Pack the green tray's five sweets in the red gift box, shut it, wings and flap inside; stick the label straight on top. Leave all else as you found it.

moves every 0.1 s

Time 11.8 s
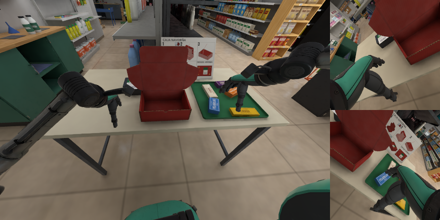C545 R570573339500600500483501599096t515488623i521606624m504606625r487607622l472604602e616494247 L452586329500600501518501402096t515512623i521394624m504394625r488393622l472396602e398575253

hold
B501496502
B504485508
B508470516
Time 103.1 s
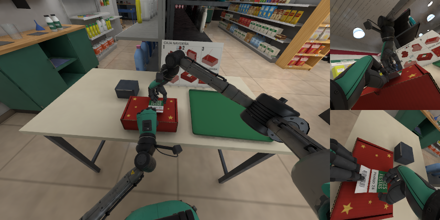C545 R496594357520597490412523543038t515520624i521573625m504573625r488575622l472577609e573556303 L489591337504550587514586450000t516460624i517448625m506456564r490458557l478459552e430605225

Lt500499500i500501500r501500500l501500500
Rm500503501 L500499500t500501500i500499500m500500501l500501501
Ri501504501 Lt500502500i500499500l500500501
Lt500502500i500498500
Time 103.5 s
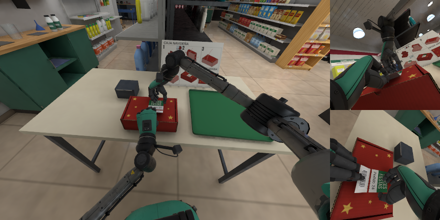C545 R496593357520597490413523543039t515520624i521573625m504574625r488575622l472577609e573556303 L489591337504550587514586450000t515462624i517447625m506456565r491458558l478459553e430605225

Rm500503501 Lt501502500i500497500
Lt500506500i499493500m500500501r500500501l501500501
Ri501504501m500503501 Lt500507500i499493500m500500502r499501502l500500502
Lt500508500i499494500r500503504
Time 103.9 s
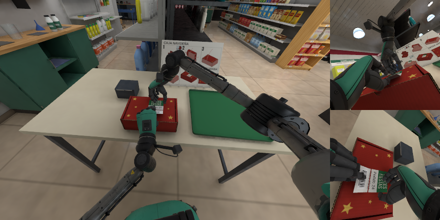C545 R496593357520597490413523543039t515520624i521573625m504574625r488575622l472577609e573556303 L489591337504550587514586450004t515468624i516441625m506456567r490458559l478459554e430605225

Ri501505501 Lm500502505r500503504l501502503
Rm500504501 Lt501506500i500497500r500502504l501502503
L500499500t501509500i499495500m500501504l501501504
L499498501t501509500m500500502r500500502l500500503
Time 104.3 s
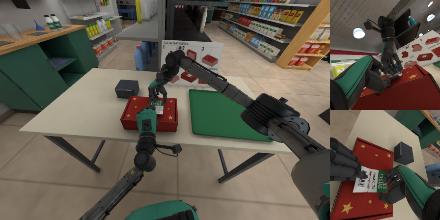C545 R496593357520597490413523543039t515520624i521573625m504574625r488575622l472577609e573556303 L488590337504549587514586451009t515471623i515437625m507457571r490461564l479461558e430605225

L500497501t500513500i499493500m500500502l500500502
Ri500506501 L500497501i500496500m500500502r500499501
L500497502t500513500i500495500m500499502r500499501
L500498501
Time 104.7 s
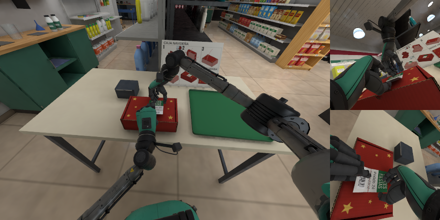C545 R496593357520597490413523543039t515520624i521574625m504575625r488575622l472577609e573556303 L488589338504549587514586451020t515479623i515431625m507457574r490460565l479461559e430605226

L499498501t501510501r500499501
L499498499
L499499497
L500500495t500505501
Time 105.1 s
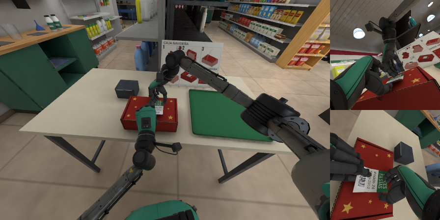C545 R496593357520597490413523543040t515520624i521574625m504575625r488575622l472577609e573556303 L488588337504549587514586451025t516483624i515429625m507456574r490460566l479461559e430605226

Ri501506501 L500501495t500503501
L499502495t499501501
L499502495t499501501
Rm499503501 L499501495t499501501
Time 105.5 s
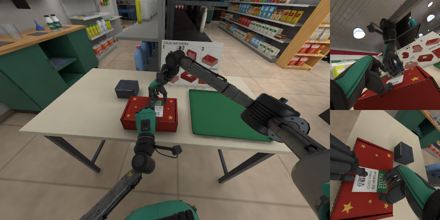C545 R496593357520597490413523543040t515520624i521574625m504575625r488575622l472577609e573556303 L488588335504550587514586450023t516482625i515429625m507456574r490460566l479461559e429605224

Ri501507501 L499500495t499500500
L499500495t499500500e496499498
Rm500502501 L500500495t499499500e496499498
L500500495t499499500
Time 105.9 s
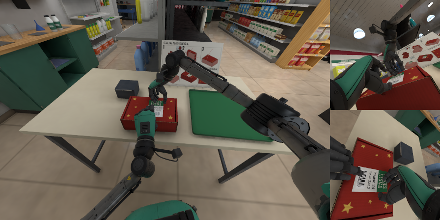C545 R496593357520597490413523543040t515520624i521574625m504575625r488575622l472577609e573556303 L488588333504550587514586450022t515480625i515429625m507456574r490460566l479461559e428605222

Lt499499500
hold
Lt499499500
hold
Lt500499499
Rm500501501 Lt501498499
R501506498 L496498496
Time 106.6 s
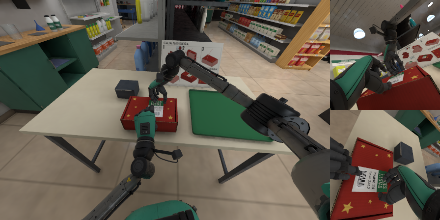C545 R496593357520597490413523543040t515520624i521574625m504575625r488575622l472577609e573556303 L488588332504550587514586450020t514478624i515429625m507456574r490460566l479461559e428605222

R503506496 L489495488499500499500
R505506491 L477491490498501500500t500503500i500497500
R506506485 L463487502496502503500
R506507482 L454484513495503505500t500506500i500494500e459483507
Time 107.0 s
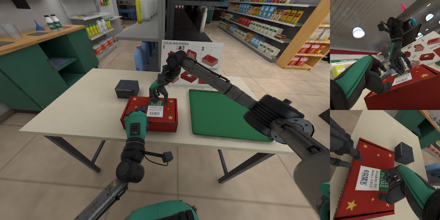C545 R497593354520598491412522543043t515520624i521579626m504576626r488575622l472577609e576557302 L479584329504552585512584448022t515479624i515427625m507456574r490460566l479461559e420603218

R505507480i501501500m500499499 L450483519495503505500e454477512
R504507479i501499500 L450483521494503505500t500505500i500495500e454472513
R503507478i501498500m500499499 L450483520494503505500t500505500i500495500e455467511
R501507477i501497500m500499500 L449483519494503505500t500505500e456462509
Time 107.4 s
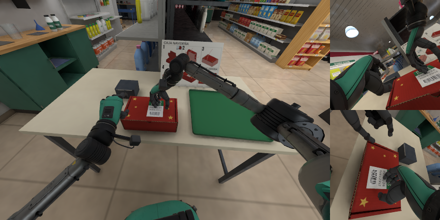C545 R498593346520598491412522543042t515519624i521578626m504575625r488575622l472577609e581558299 L458577337505559580503580441031t515485624i515421625m507456574r490460566l479461559e400591223

R500507477i501497500 L449483520494502505500t500506500i500494500e459458506
R498507479 L460486516496502504500e470465504
R497505482i501500501 L480493507498501502500
R494505485
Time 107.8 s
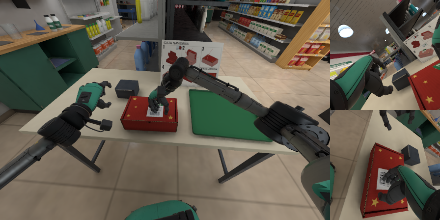C545 R497594338520598491413522543039t515519624i521573625m504573625r488575622l472577609e584559298 L443572343504564577496577436039t515490624i515416625m507456574r490460566l479461559e388577225

R492505490e494498503 L501499500
R490505499m500502500
R490504508i500506501
R492503516i500509501m500504501 L499501501
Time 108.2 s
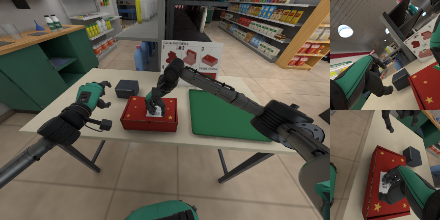C545 R493594337521597490413523543035t515519624i522568625m504572624r488575622l472577609e580559300 L443572343503564577496577436039t515490624i515416625m507456574r490460566l479461559e387577225

R497503523i500510501m500504501
R500503526i500511501m500504501
R502503527i500510501m500504501
R503504527i499510501m500504502
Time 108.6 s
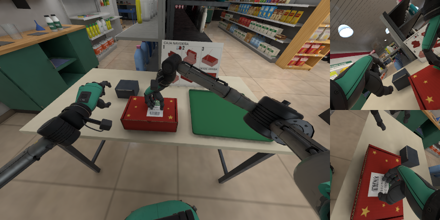C545 R492594347521597490412523542039t515520624i522572625m504574625r488575622l472577609e575558302 L442572343503564577497577436039t515490624i515416625m507456574r490460566l479461559e388577225

R503504526i499509501
R504504523i499509501 L500501501
R506505520
R507505515
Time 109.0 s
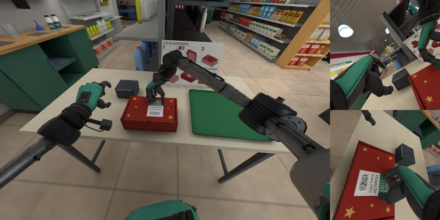C545 R493593356520597490412523542041t515520624i521576626m504575626r488575622l472577609e572556304 L443572343503564577497577436039t515490624i515416625m507456574r490460566l479461559e388577225

R506506509
R505500504i499505500
R504489502
R507480500501501501500t500497500i499505500m500503500r500503500l500503500
